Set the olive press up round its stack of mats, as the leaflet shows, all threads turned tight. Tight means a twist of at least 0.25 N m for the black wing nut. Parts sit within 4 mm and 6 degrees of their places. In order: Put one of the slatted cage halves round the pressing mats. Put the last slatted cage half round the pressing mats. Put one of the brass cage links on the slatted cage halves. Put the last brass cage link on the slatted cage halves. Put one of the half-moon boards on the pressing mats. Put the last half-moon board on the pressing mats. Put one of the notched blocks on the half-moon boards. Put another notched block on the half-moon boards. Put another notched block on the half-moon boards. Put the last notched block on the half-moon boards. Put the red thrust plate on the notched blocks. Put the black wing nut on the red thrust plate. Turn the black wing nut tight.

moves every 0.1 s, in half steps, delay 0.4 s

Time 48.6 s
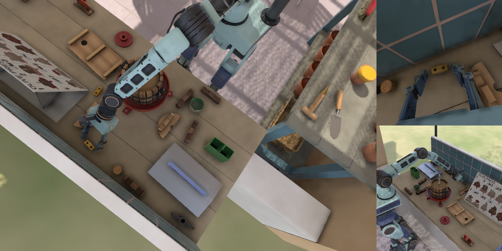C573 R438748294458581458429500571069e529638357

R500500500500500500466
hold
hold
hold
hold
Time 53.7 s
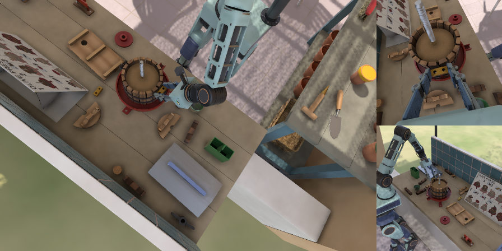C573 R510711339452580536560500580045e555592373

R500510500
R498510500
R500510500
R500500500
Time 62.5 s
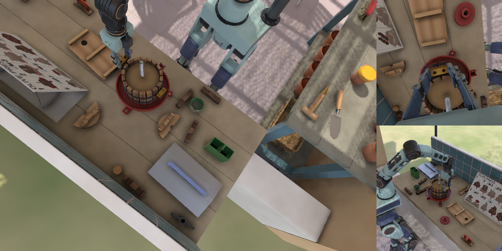C573 R471710370499600501560500580045e519595428

R500510500
R500510500
R500510500
R500510500
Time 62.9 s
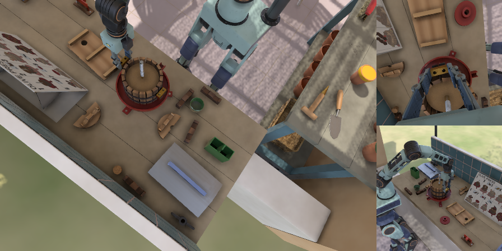C573 R471712370499600501560500580045e518596427

R500510500
R500510500
R500510500
R500500500
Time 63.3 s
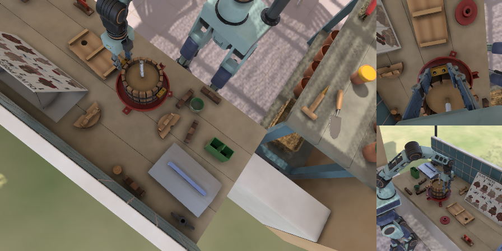C573 R471715370499600501560500580045e517597427

hold
hold
hold
hold
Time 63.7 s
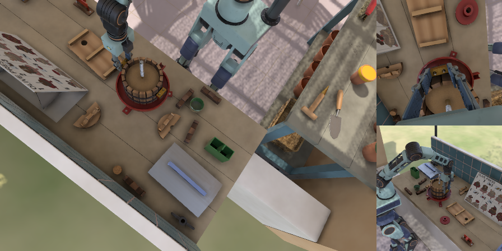C573 R471716370500600501560500580045e516597427

hold
R500500500500500500512
hold
hold
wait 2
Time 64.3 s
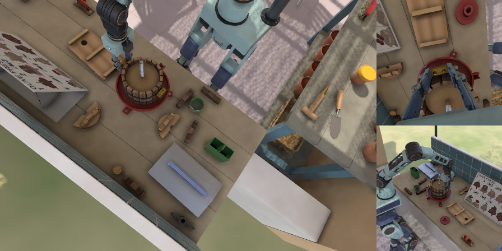C573 R471716370499600501560500580047e516597427

R500484500
R500458500
R494436491501488504500
R485426474503470507500
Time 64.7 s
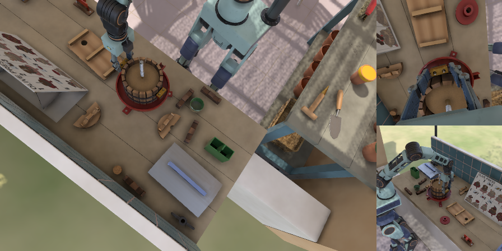C573 R471716370499600501560500580058e516597427

R472440456506454509500
R459468441505444513500
R456498436505438515500
R459520441503438517500
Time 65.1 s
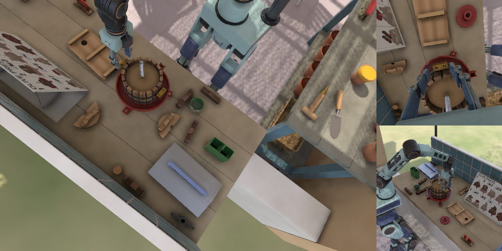C573 R469703368496600501551501586058e520593427

R462534445501436516500
R463542450498436518500
R465546450496436518500
R467546451493436517500
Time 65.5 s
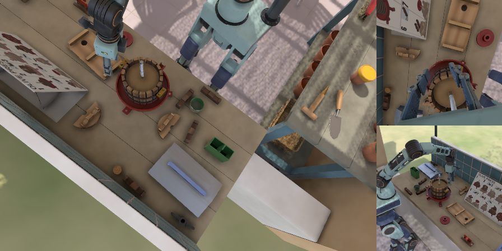C573 R460701355486599502509500600058e516598421

R466546448491436514500
R462546445491438514500
R460552445489440514500
R464560448487444512500
